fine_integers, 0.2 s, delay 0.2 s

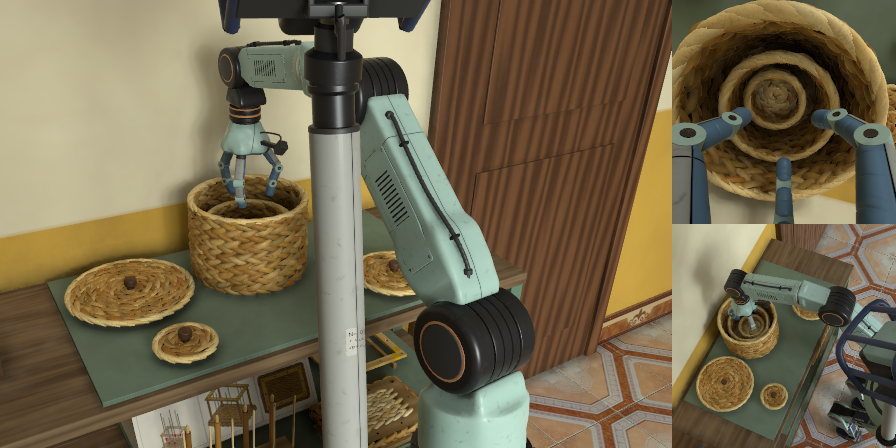R 567 124 182, 0 0 -100, 0 100 0, 69, tips 0 -46 147, 35 20 147, -35 20 147. Base. Camera -634 481 717, 82 -38 -43, -40 -91 4
56704,12421,18200,51,31416,-43,6872,0,-4630,14679,3538,2016,14658,-3477,1989,14653,0,0,0

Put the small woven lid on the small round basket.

50342,17183,21748,31,31452,-50,4915,0,-3312,14585,2655,1530,14560,-2643,1550,14553,-1,0,0
